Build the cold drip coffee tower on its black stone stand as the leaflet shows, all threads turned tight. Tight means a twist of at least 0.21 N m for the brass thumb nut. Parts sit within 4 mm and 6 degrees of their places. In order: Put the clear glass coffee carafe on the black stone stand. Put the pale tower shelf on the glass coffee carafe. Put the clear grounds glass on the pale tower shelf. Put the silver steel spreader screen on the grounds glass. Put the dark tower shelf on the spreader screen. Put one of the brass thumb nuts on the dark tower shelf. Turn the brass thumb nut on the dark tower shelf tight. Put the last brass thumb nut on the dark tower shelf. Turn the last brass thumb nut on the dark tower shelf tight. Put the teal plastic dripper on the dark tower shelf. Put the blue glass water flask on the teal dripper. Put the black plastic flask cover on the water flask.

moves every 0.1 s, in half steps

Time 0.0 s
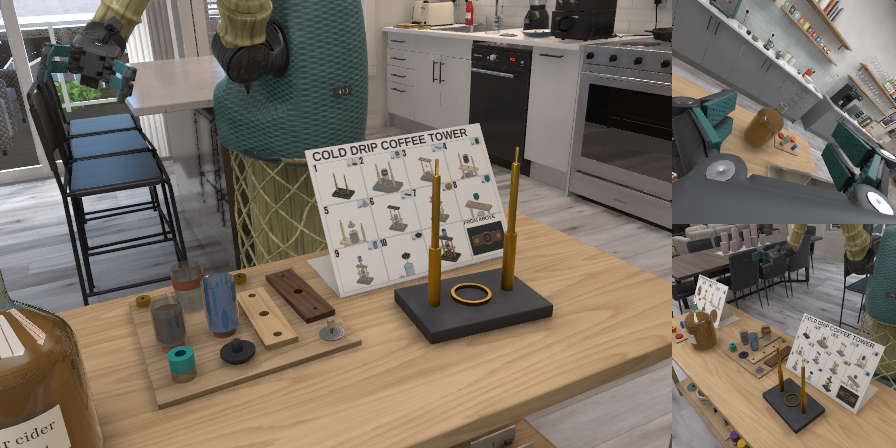C522 R391533501518518403410462477112e459432572

hold
R502488500
R502468500502502500500
R506456503506502499500
R512454505508504499500e550484549
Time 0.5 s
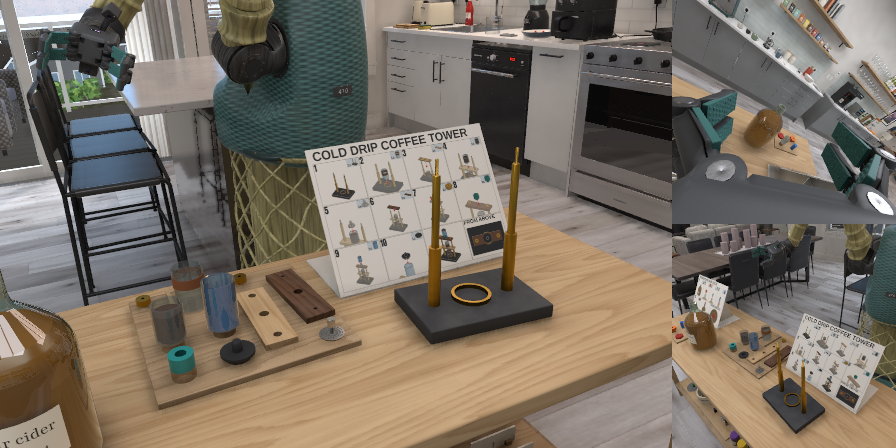C522 R392526501517520403410464477112e462429577

R520478506510506499500e555496535
R530514503512506497500e551506515
R536550503518508496500e549518497
R538578506525512494496e554526485
R539596508531514493500e556534479
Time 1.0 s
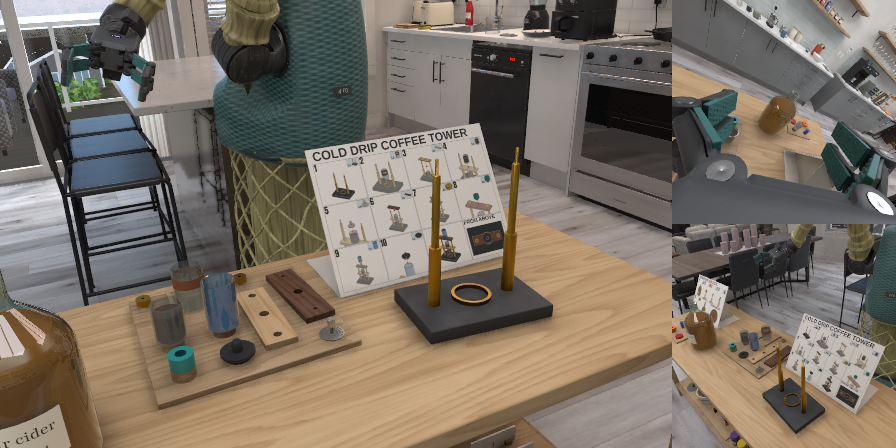C522 R400537502510535407406472479108e476432580

R541610510537514491494e555538475
R539618510543514492500e548536476
R537616510545514490496e537532475
R537616510545512490500e523530472
R535618509545510490500e509530465
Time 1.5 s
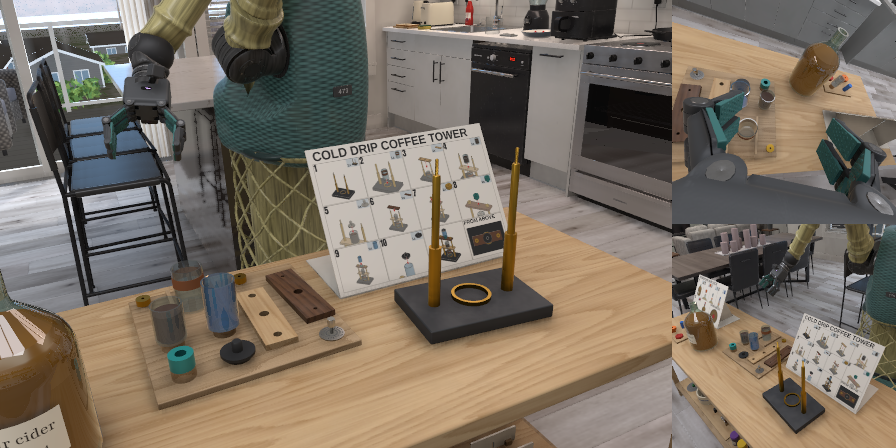C522 R411569504505568426402488483101e487442572

R533618509541510490500e496532455
R529616509537508491500e487534447
R525612508531504493500e486544438
R522602506521502494500e492554437
R514584503510502497500e499556444
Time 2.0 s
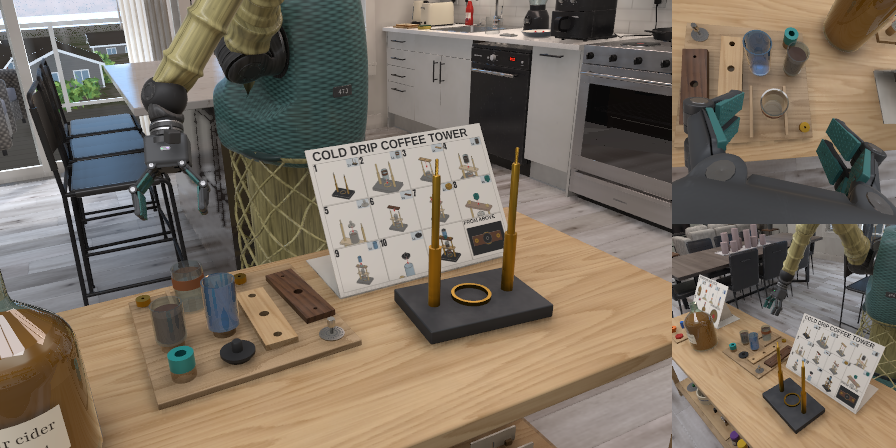C522 R417599505507584447401500487101e485454557

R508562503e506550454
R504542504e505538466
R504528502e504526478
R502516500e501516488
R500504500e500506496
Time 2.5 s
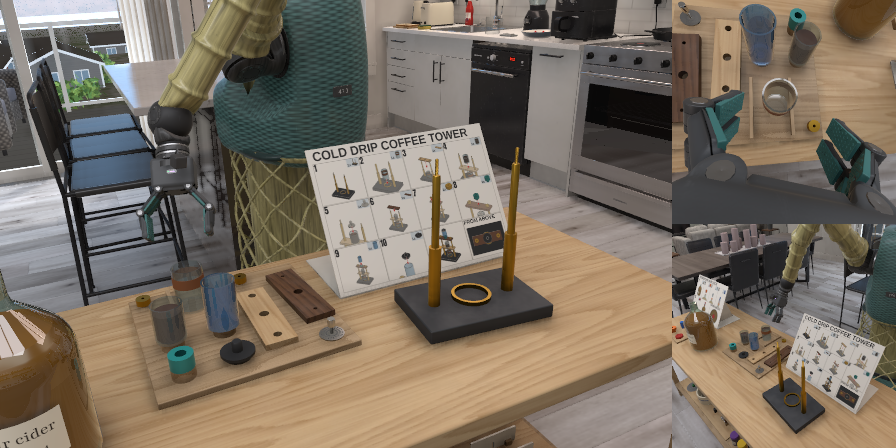C522 R418608505506585447401500487101e486463548

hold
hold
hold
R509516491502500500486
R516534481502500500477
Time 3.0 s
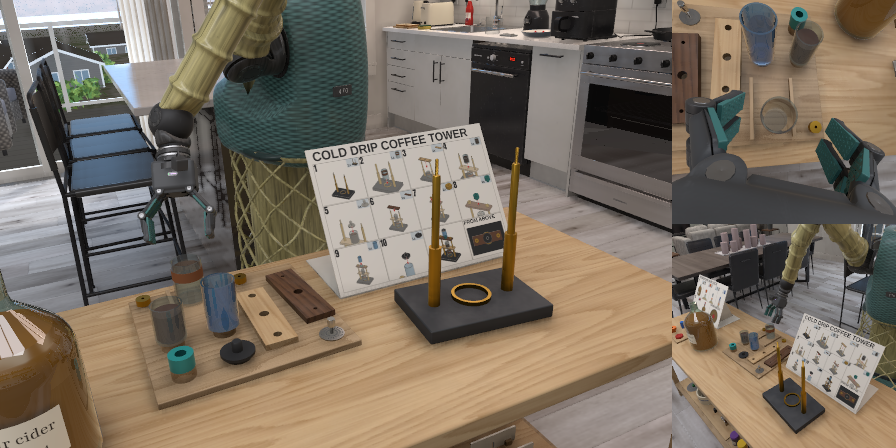C522 R419609505507585447401500487099e486464548

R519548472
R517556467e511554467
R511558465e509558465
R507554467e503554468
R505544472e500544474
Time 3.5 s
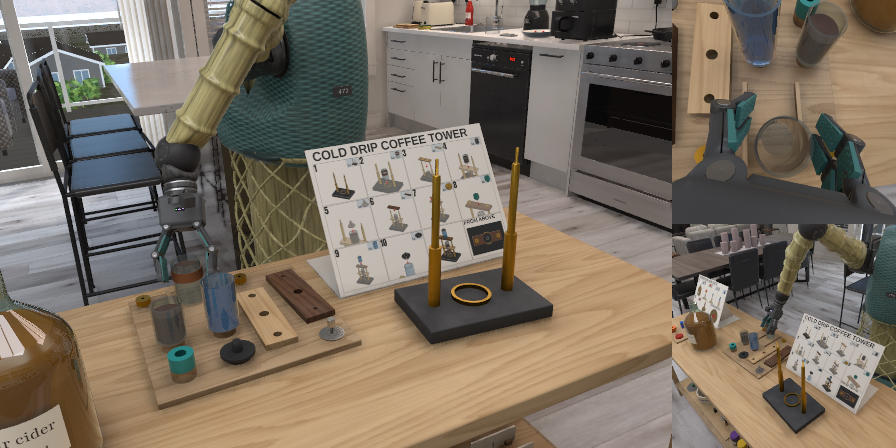C522 R422625495506585448401500487078e488477540

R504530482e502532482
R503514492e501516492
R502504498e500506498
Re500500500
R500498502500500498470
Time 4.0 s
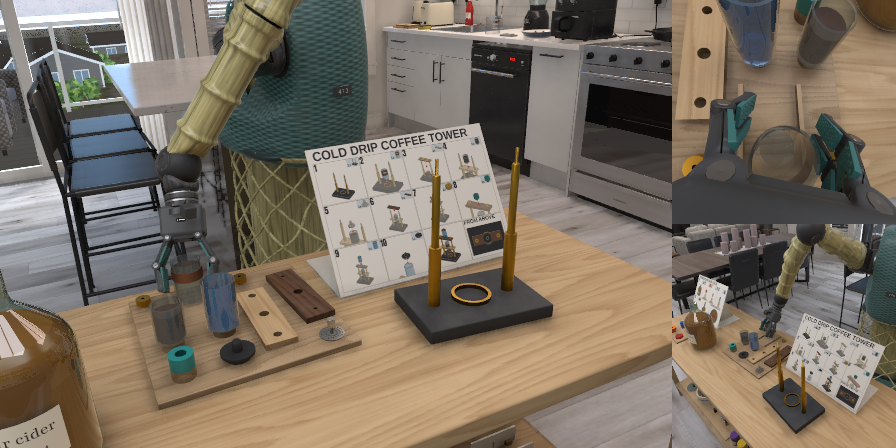C522 R423628493507585448401500487078e488482537

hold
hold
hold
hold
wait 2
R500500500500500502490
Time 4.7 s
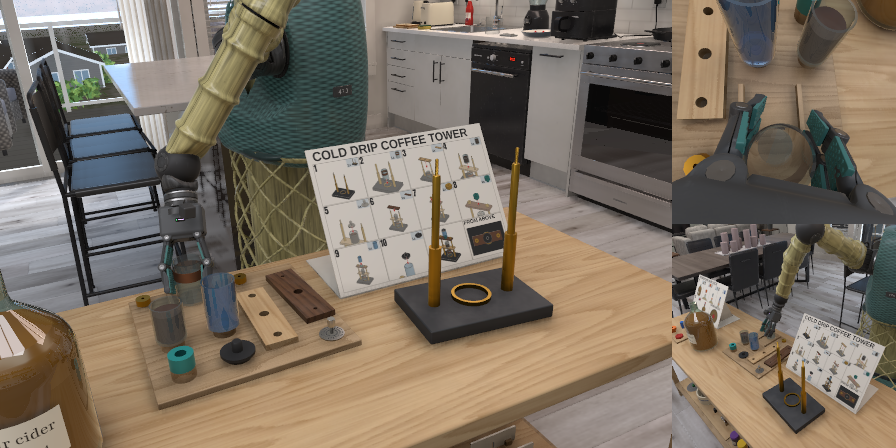C522 R423628493507585448401501487055e487481537

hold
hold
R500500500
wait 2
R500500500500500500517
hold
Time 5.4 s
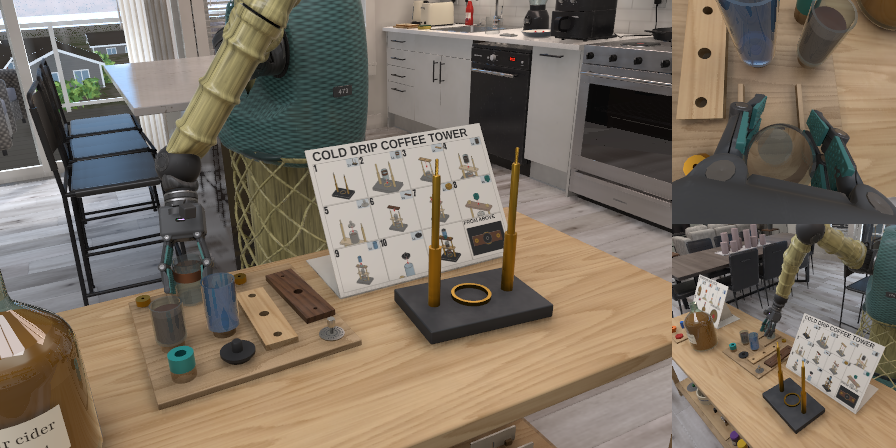C522 R423628493507585448401501487055e487481537

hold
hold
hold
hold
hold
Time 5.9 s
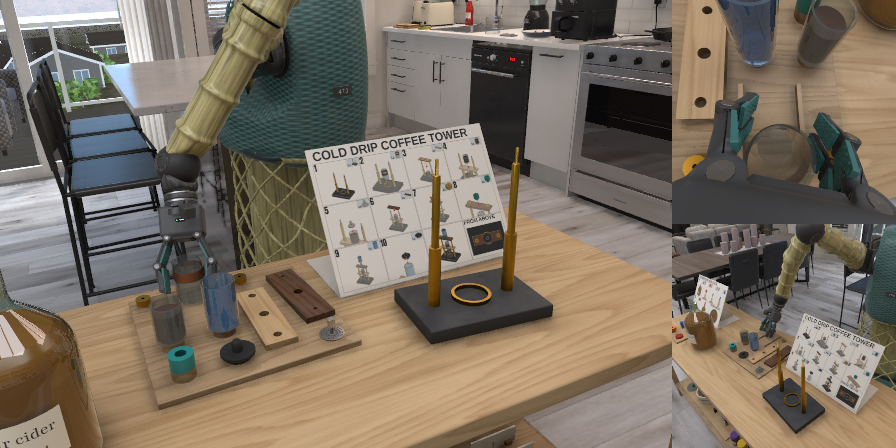C522 R423628493507585448401500487072e487481537

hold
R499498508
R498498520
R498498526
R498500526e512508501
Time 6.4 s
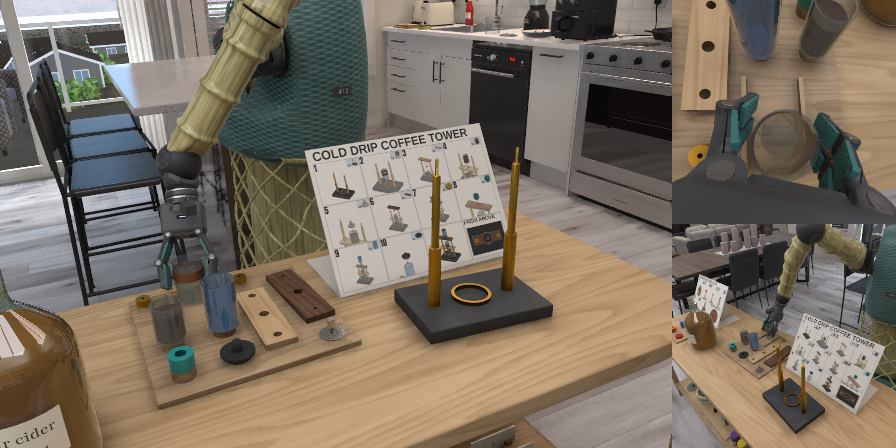C522 R422628497507585448401500487072e488481537

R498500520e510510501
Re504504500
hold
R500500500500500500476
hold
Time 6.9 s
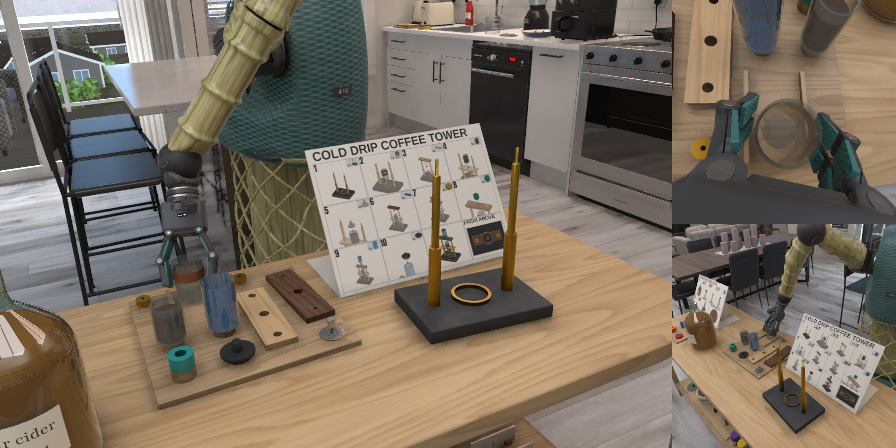C522 R422628499507585448401500487066e489482537

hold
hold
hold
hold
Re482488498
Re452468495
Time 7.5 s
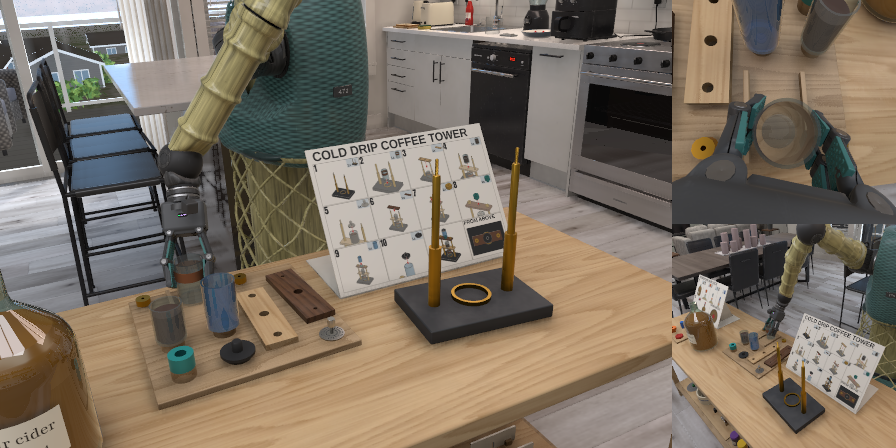C522 R422628499507585448401500487057e488481537

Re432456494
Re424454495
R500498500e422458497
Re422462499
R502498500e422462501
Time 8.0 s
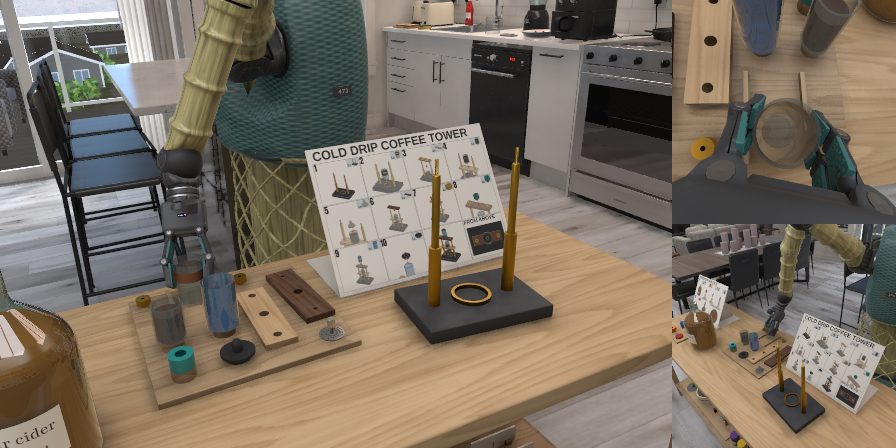C522 R422628499507585448401500488057e469470536

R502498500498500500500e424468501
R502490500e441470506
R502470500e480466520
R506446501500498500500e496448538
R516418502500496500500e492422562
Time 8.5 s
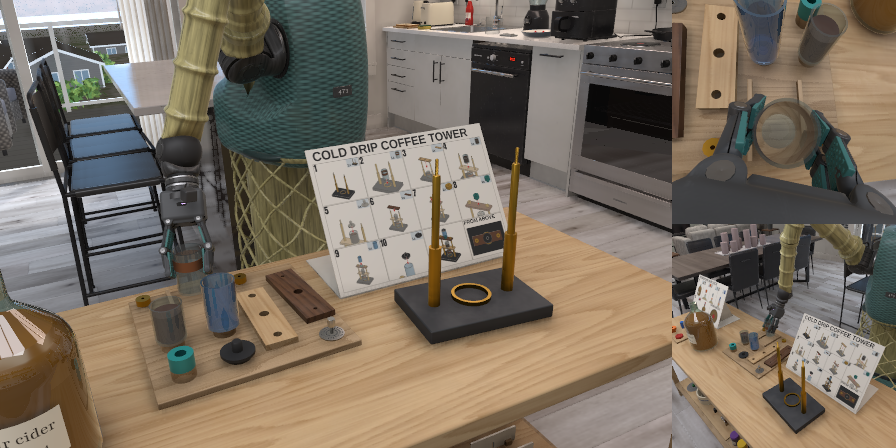C522 R423620499507585448401500486057e458460541

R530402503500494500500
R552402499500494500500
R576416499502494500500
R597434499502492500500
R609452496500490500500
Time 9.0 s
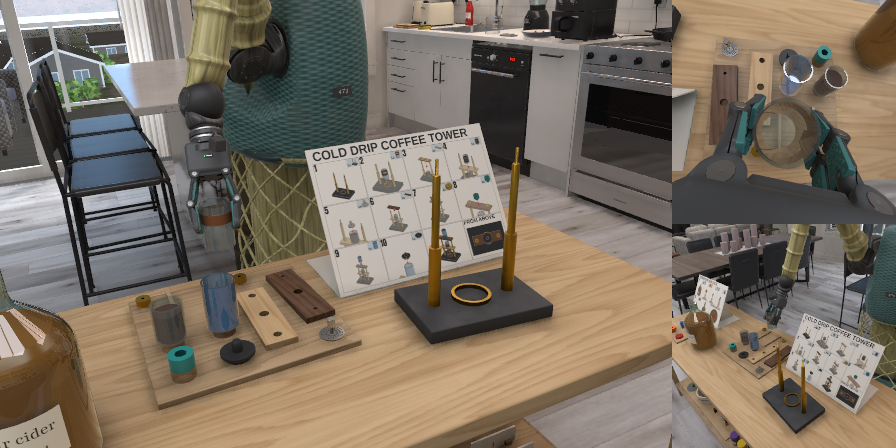C522 R442598499510585449402500480057e461439563

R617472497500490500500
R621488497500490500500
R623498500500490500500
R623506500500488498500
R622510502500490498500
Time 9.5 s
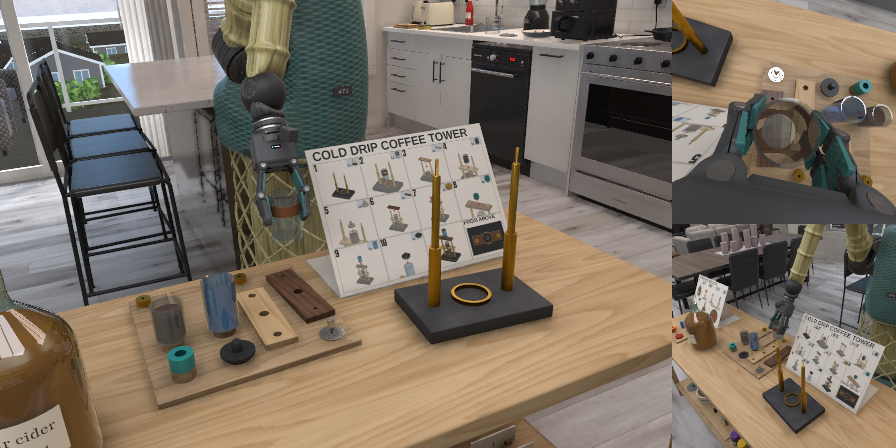C522 R474597497515585450404500472057e480438573

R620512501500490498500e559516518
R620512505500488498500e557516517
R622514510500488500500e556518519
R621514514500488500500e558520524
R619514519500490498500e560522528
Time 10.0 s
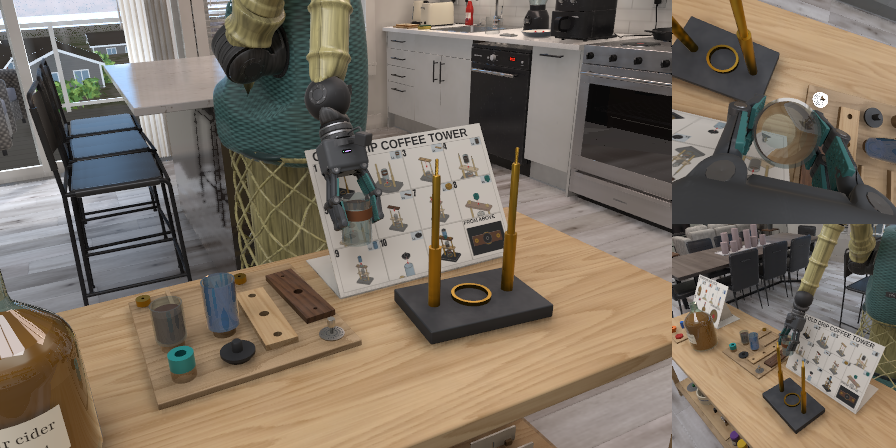C522 R507601499519585452407500462057e498443579

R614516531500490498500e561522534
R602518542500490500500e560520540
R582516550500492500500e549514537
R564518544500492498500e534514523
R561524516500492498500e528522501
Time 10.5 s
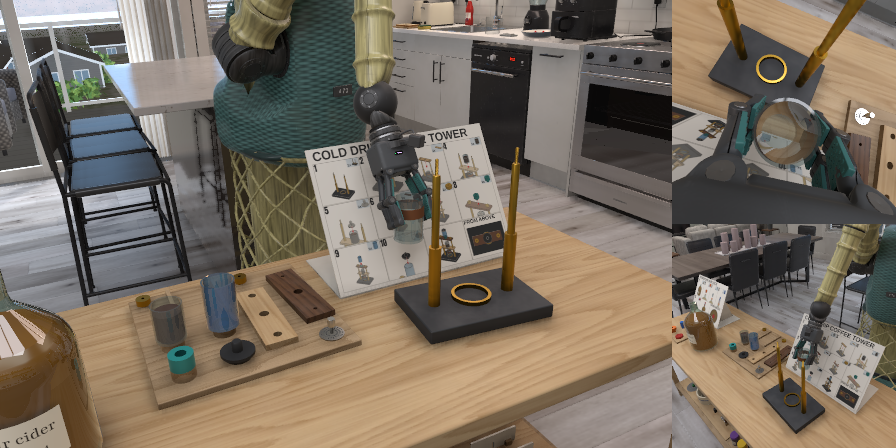C522 R531606509524585453411500455057e513448589

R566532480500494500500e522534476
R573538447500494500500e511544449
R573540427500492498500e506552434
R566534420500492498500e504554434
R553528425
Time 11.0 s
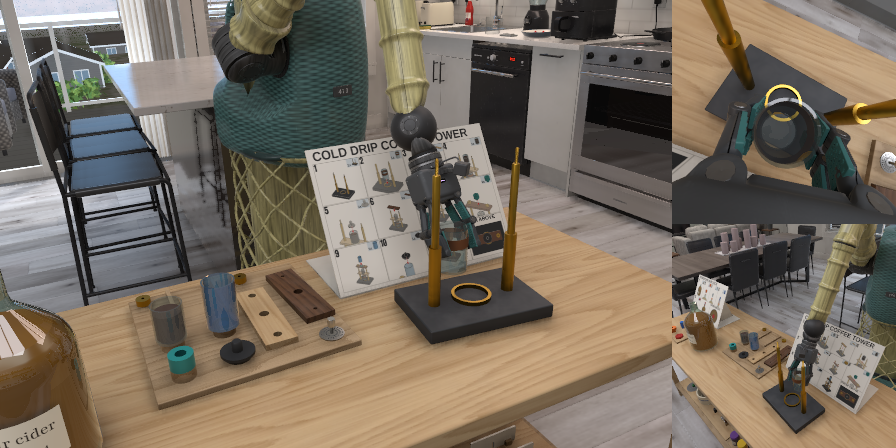C522 R549616492526586456414500450057e516460575

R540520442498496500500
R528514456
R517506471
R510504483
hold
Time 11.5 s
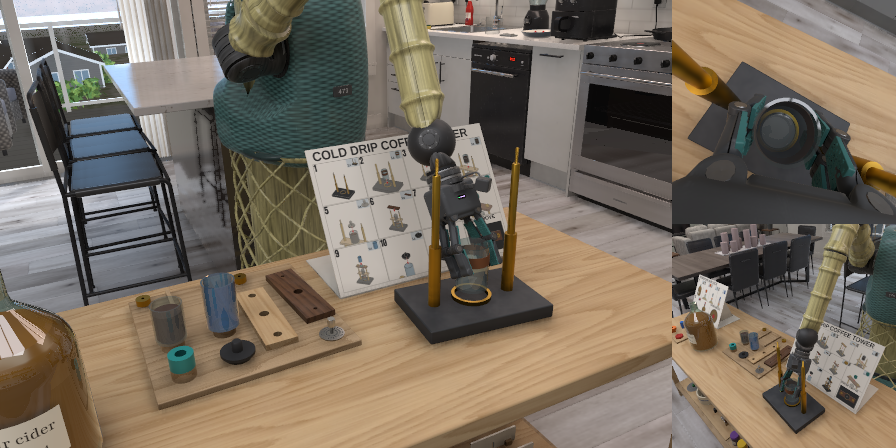C522 R555619483527585455414500448057e514467566

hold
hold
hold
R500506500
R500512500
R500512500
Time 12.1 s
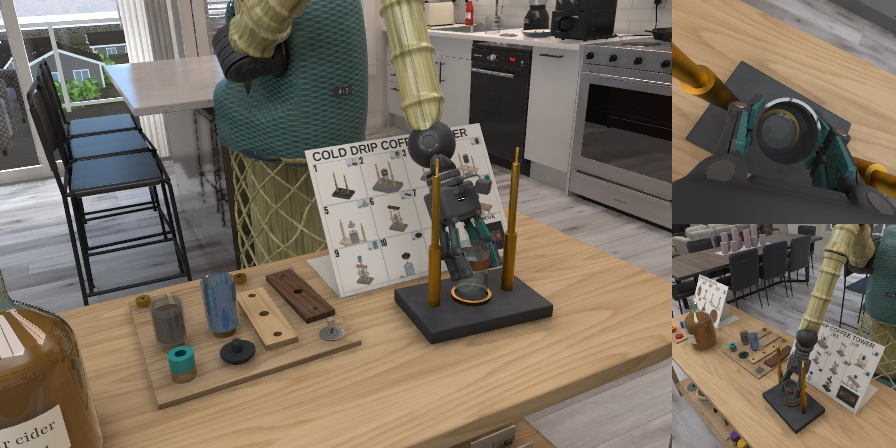C522 R555621483527585455414500448057e515468566

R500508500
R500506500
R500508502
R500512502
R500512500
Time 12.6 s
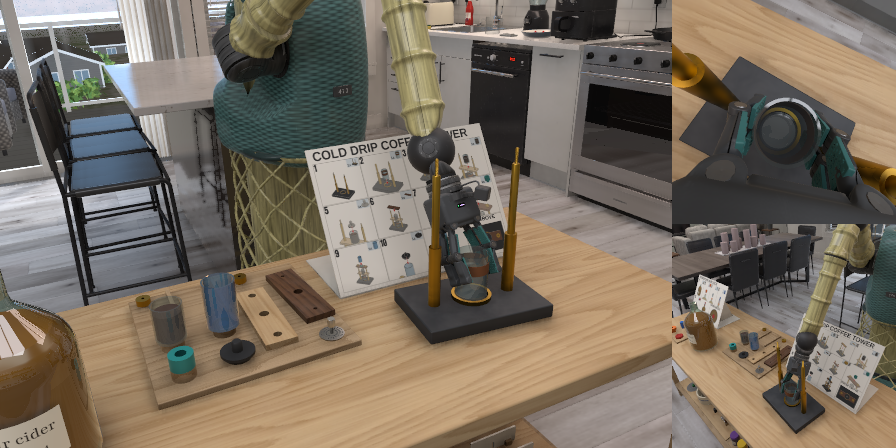C522 R555623483527585455414500448057e517471566

R500508500
hold
hold
R500502500502500500517
hold
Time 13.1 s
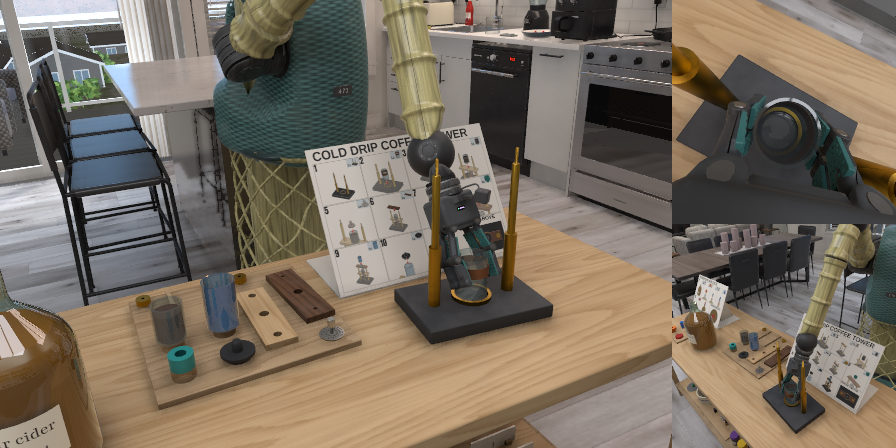C522 R555624483527585456414500448063e517471565

R500500500
hold
R500494502
R495480510
R488462523
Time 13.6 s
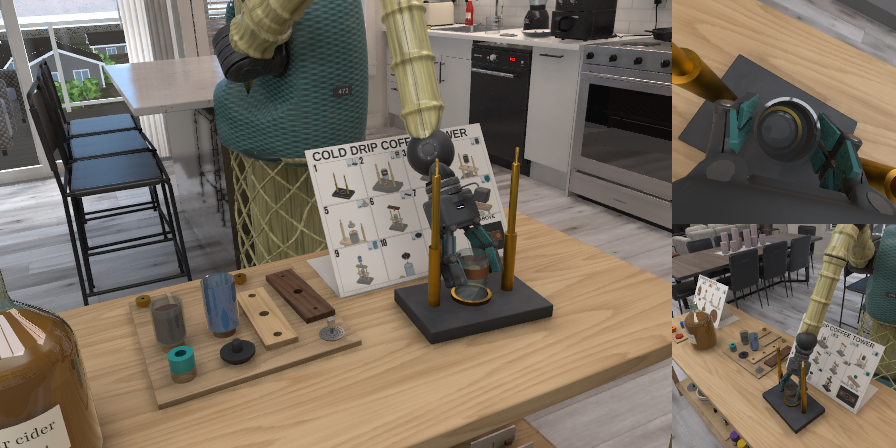C522 R554623484527586456414500448074e516470566

R476446546
R466438563
R461452573504500502500
R455470570509502507500
R433484550513504507500
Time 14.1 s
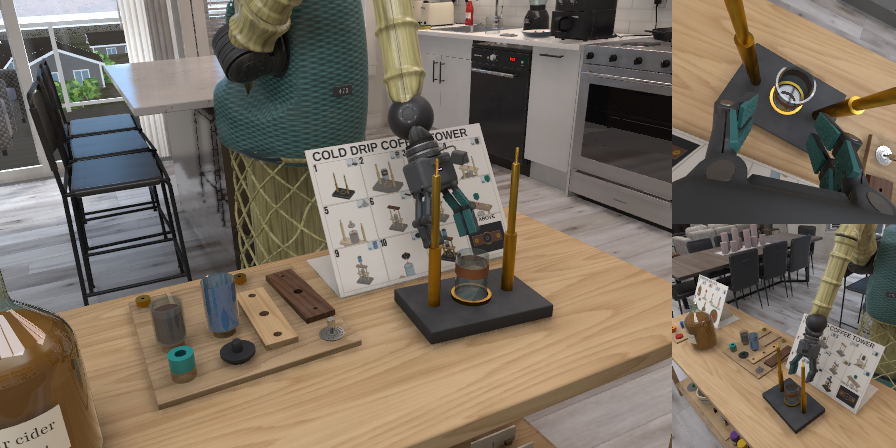C522 R547611498526586457414500449074e512454578

R409488529515504509500
R392488512517502510500
R386488499517504510497
R387492489519504510500
R393494486519504512500
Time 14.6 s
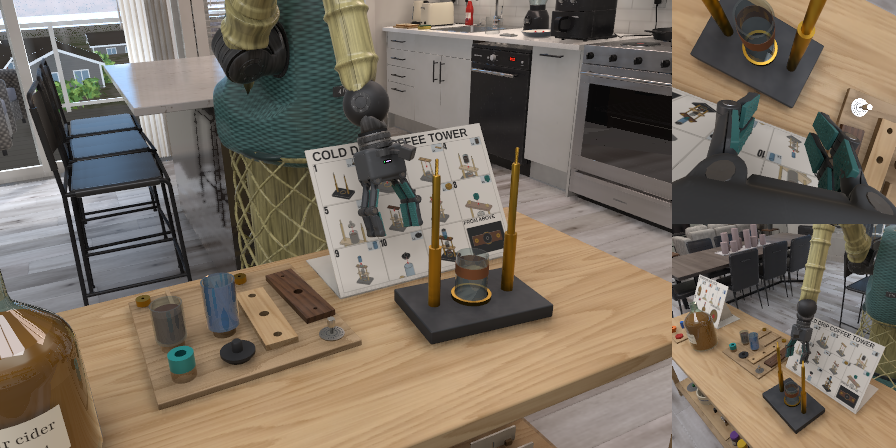C522 R518607504517594470412501452071e480444564

R393494482519504512500e341498435
R387492479519504512500
R382492477521506510497
R374496474521506510500e337524456
R370504472521506512500
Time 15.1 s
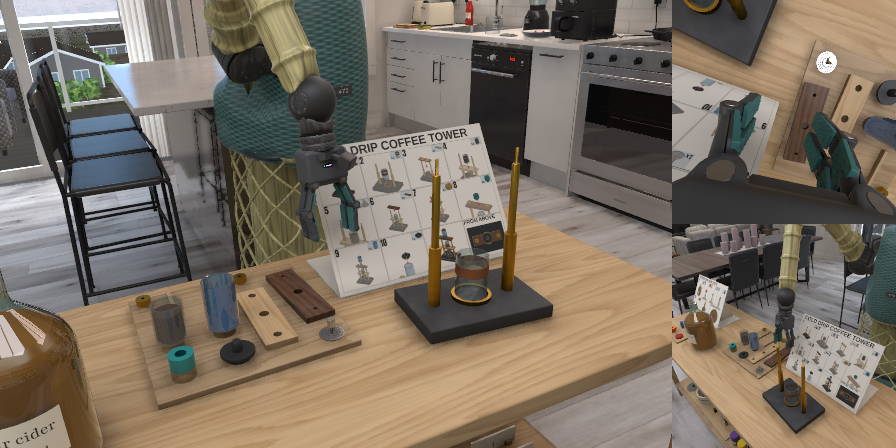C522 R487606499507599487410501456068e437447551

R374510474519504512500
R378520474515504509500
R390534477511504507500e421538480
R410546479508502505500e452538479
R441552488
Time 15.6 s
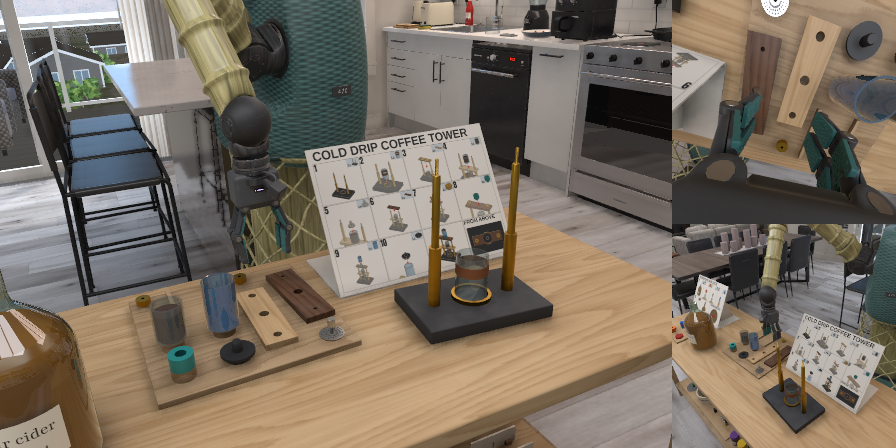C522 R457613493501600500409501459068e411457545

R466546495
R484534498
R496520500
R500508500
hold
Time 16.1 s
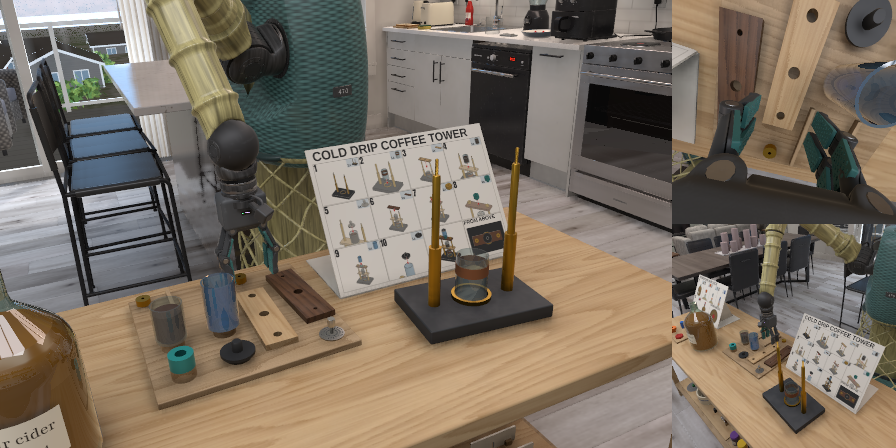C522 R453621492501600500409501459068e410462541

hold
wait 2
R502500502
hold
R502498500
R502498500
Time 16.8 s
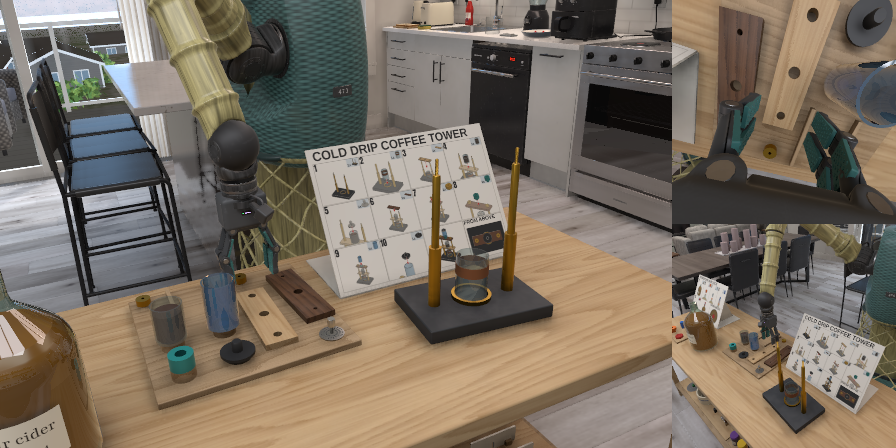C522 R453621492500600500409501459068e411461541

hold
hold
R502520504
R503542508
R503554506500502502500
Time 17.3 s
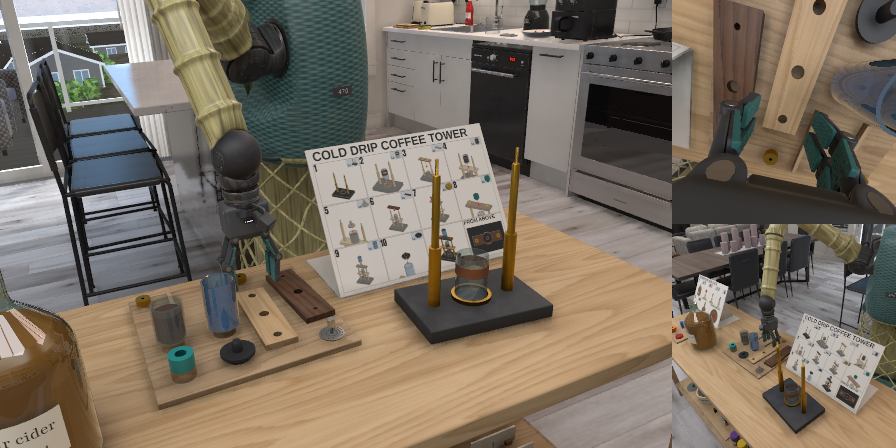C522 R453627493500600500409500459068e413464539

R502552502
R500540502500500500500
R500526502e513518485
R500518500
R502516500
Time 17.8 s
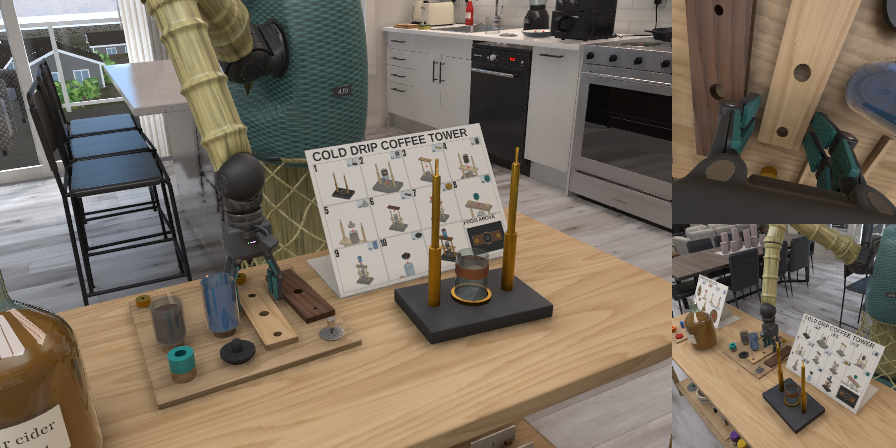C522 R453636493500600501408500460068e418470533

R500510502
hold
hold
R502498500500500500480
hold
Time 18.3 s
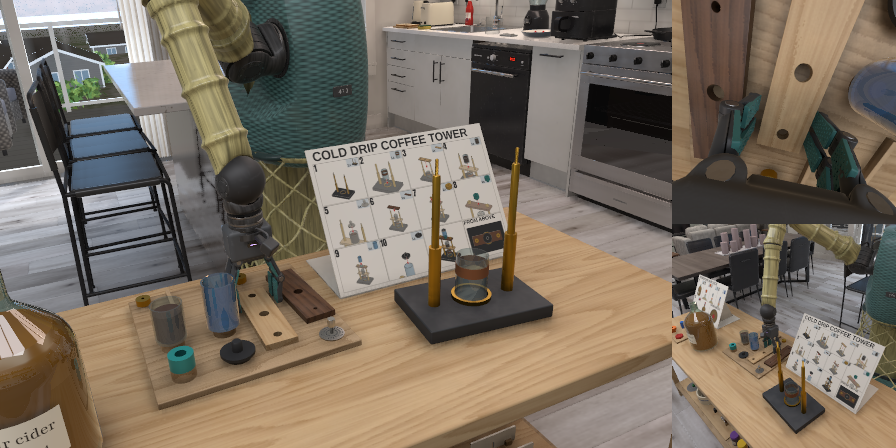C522 R453636493500600500409500460068e419471533

hold
hold
hold
hold
R500486502
R502472502
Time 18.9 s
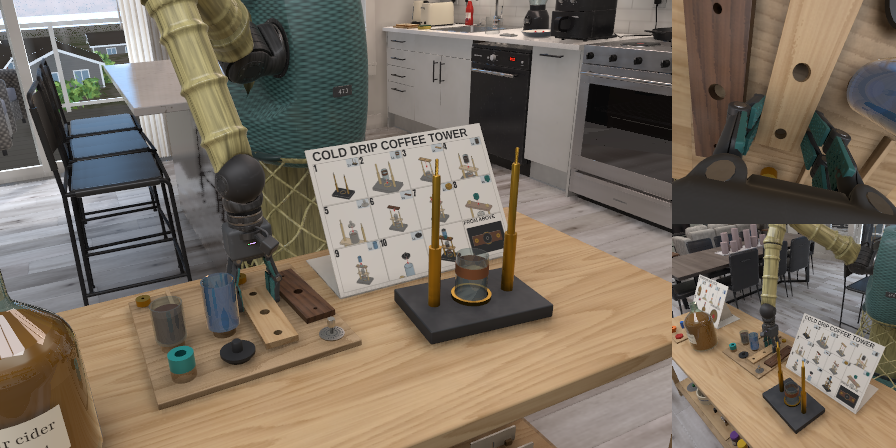C522 R453635493500600501408500460057e418470533

R507466507
R516468518
R535478533
R551490551e563474510
R557502556e580480506
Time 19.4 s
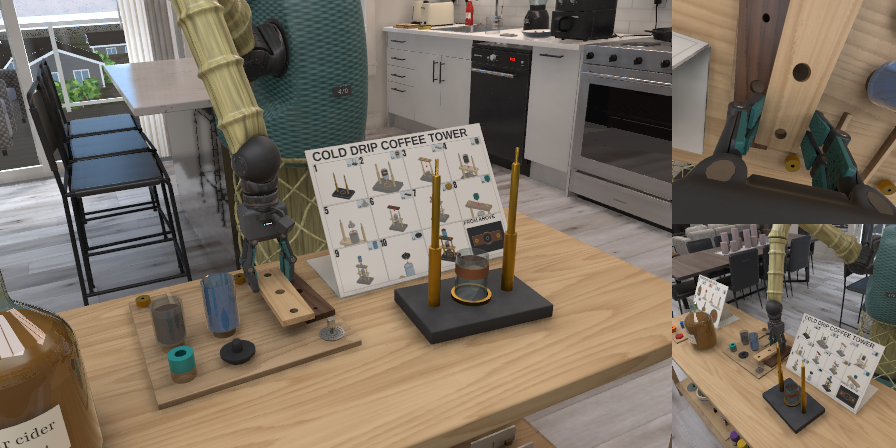C522 R462629501500600500408500460057e424463537

R551512551e574492503
R535516533
R518516518
R507512507
R502508502500500500512
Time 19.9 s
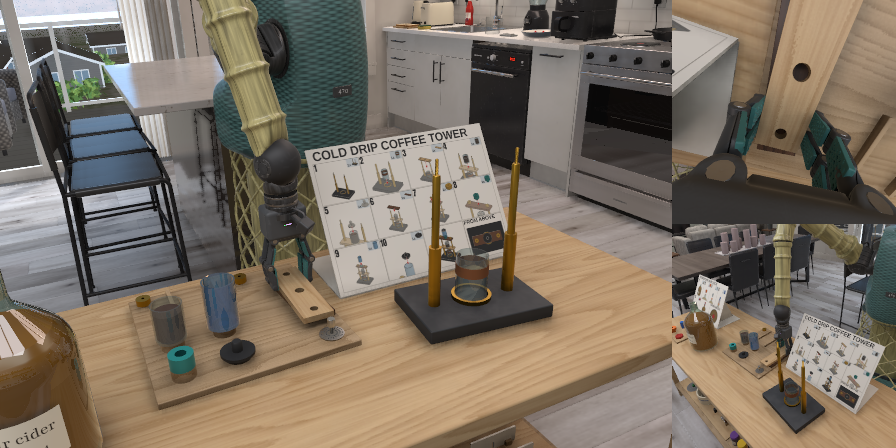C522 R468633508500600501408500460058e437463537

hold
hold
hold
R500498498
R505498488
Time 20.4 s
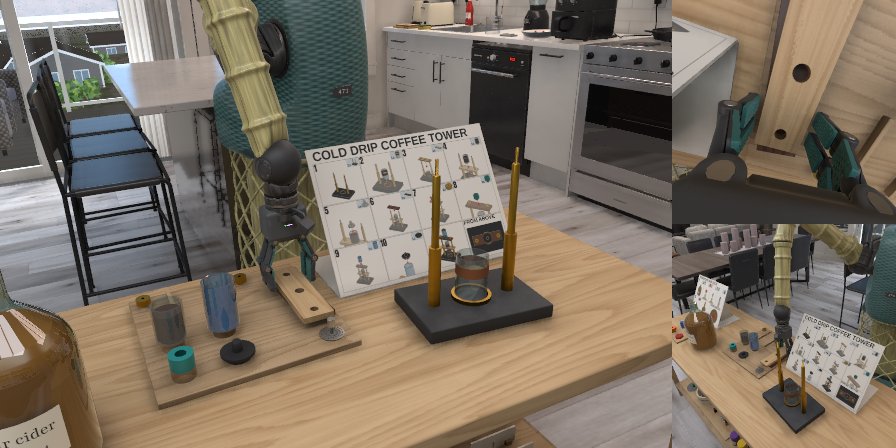C522 R469633507500600501408500460070e437463536

R512500477
R517500465
R518498462
R515498465
R512498475
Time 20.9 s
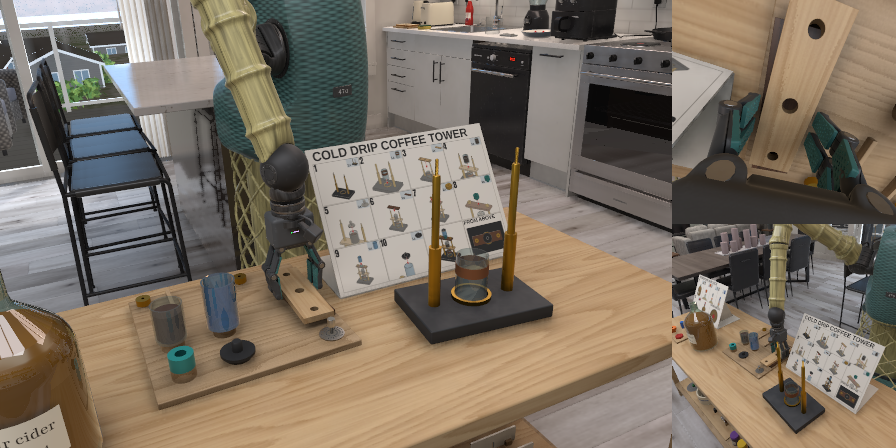C522 R472633499499600501409500460070e434467534

R507498487
R502500496
hold
R500498500500500500478
hold
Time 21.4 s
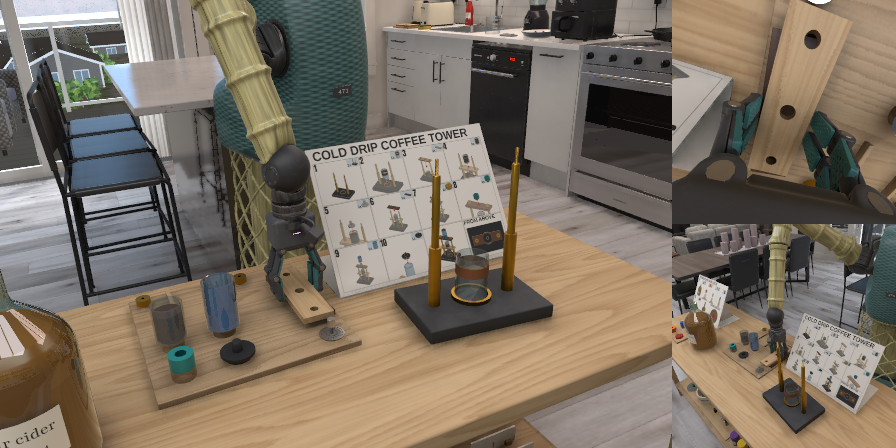C522 R473633497499600501408500460058e434468533

hold
hold
hold
hold
R502478500
R504454500500496500500e482468520
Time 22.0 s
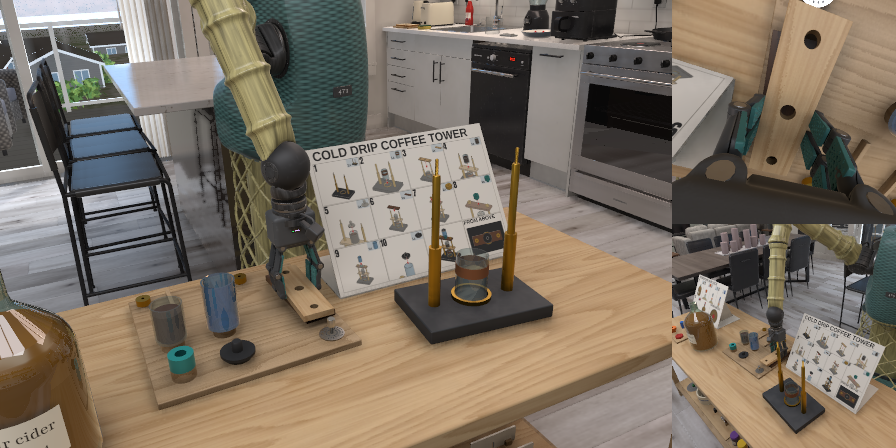C522 R473631497500600501409500459057e433467534

R508422501498488500500e467454533
R514402499500478500500e450450541
R524390496500470500500
R533384495500464500500
R541384492500458502500
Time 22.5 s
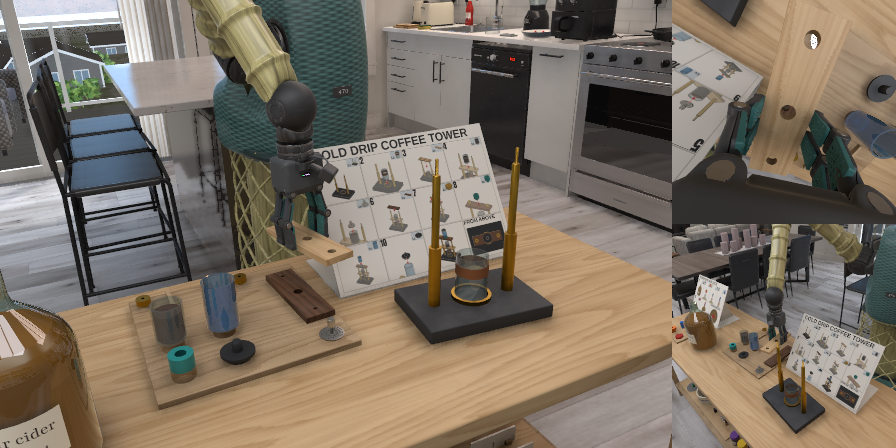C522 R479603496500600500422500438057e420455545

R547384492500456502500e459474528
R553388491500454502500e472480523
R557390489500452500500e476488518
R561394490500450500500e485494511
R567398488500450500500e498496504
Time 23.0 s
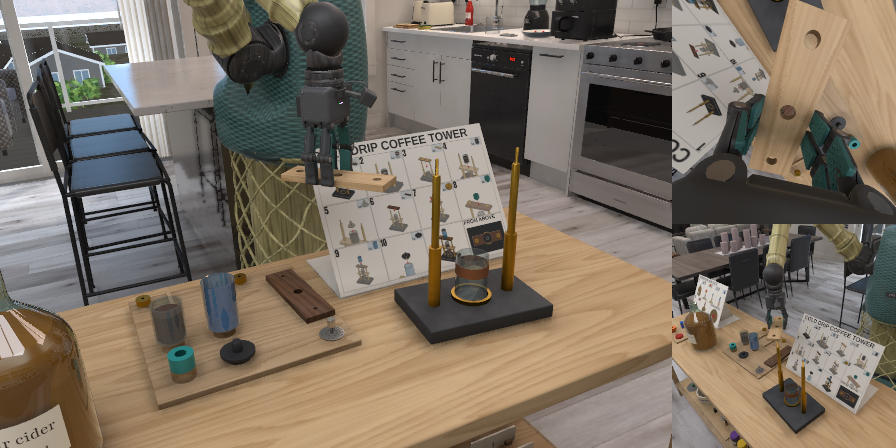C522 R494574493499600499457499410057e413450551

R580408488500452500500
R590418486500452502500
R602436484500452502500
R610456482500454500500
R618478483500456500500e585522470
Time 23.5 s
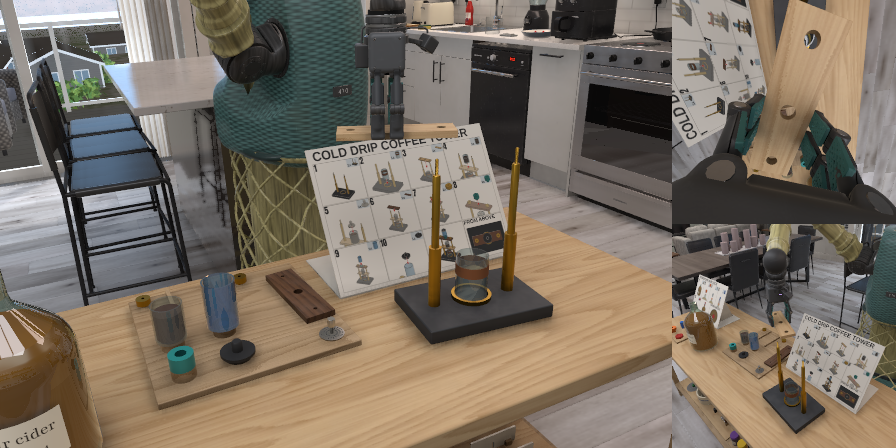C522 R520556488498600500500500400057e423452547

R618496483500460500500e595526471
R614510485500464498500e591534471
R602520486500470498500e583536474
R580524487498478498500
R559522492498486498500
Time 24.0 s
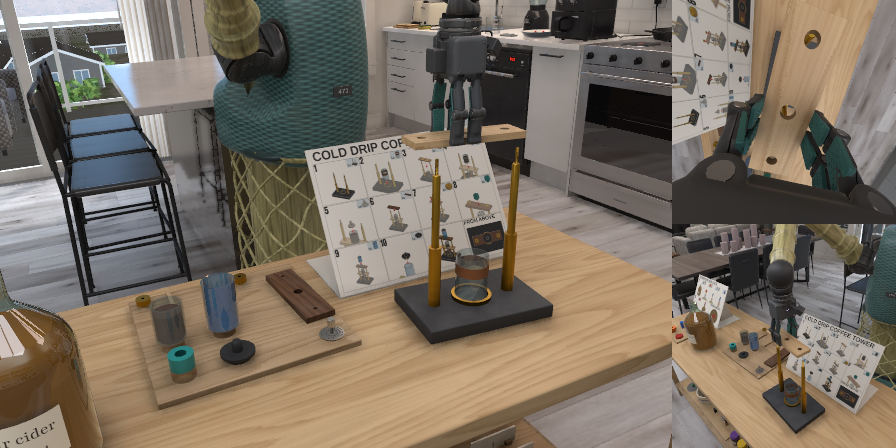C522 R546560484498600500528500404057e447460539

R539516496
R522508498
R510504499
hold
hold
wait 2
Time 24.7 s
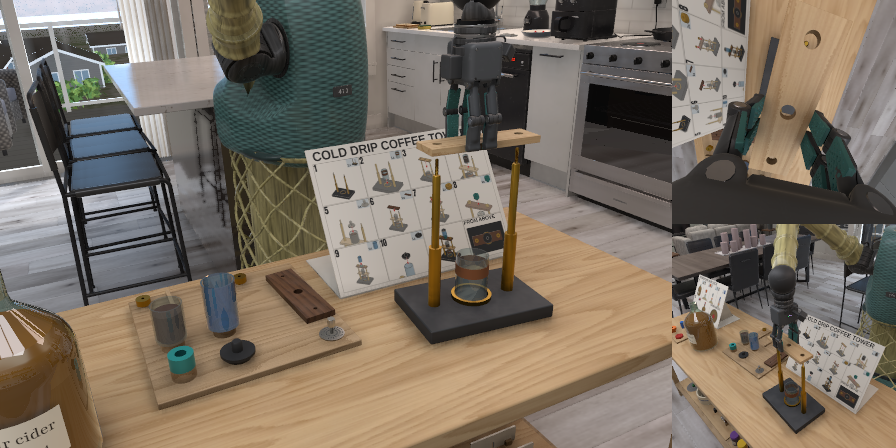C522 R551561483499600499529500404057e452463538

hold
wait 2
Re491510491
Re476530476
R498500500e467544465
Re463552462
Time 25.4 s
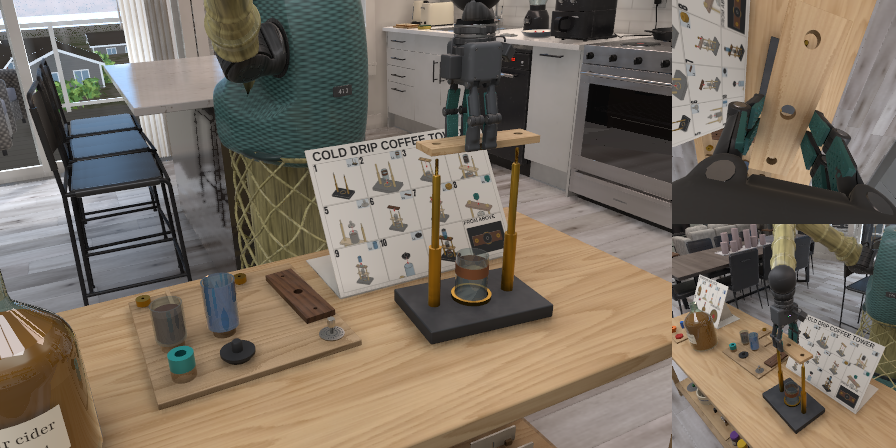C522 R551562483498600499529500404057e448468534

Re467556463
Re471558465
Re473560465
Re475560467
R498500500e479560470
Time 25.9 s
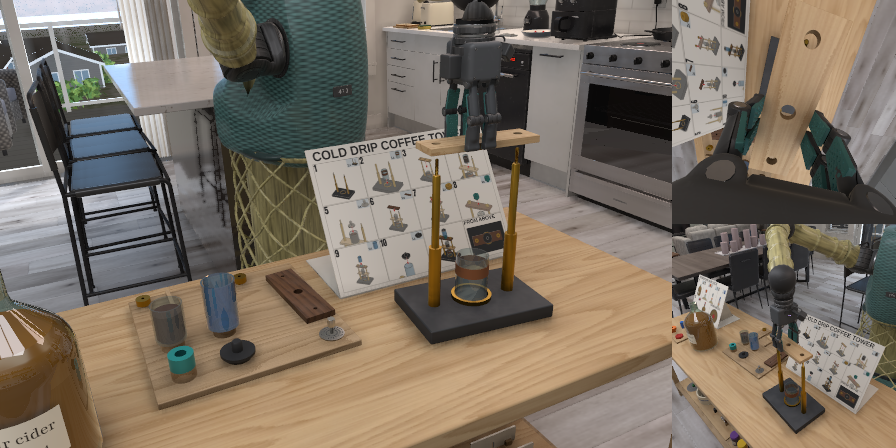C522 R551562483498600499529500404057e440483524

Re481562472
R500498500e484564474
Re488562477
Re490566477
hold
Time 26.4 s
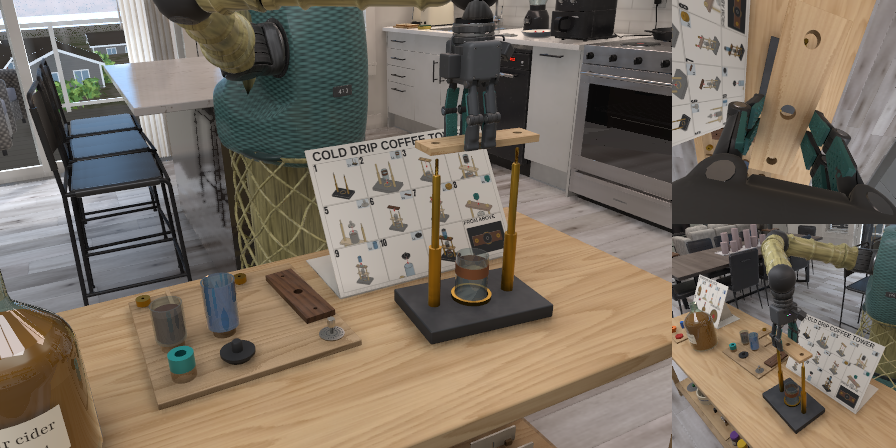C522 R551562483499600499529500404057e436500518

Re499520494
R500498502
hold
hold
hold
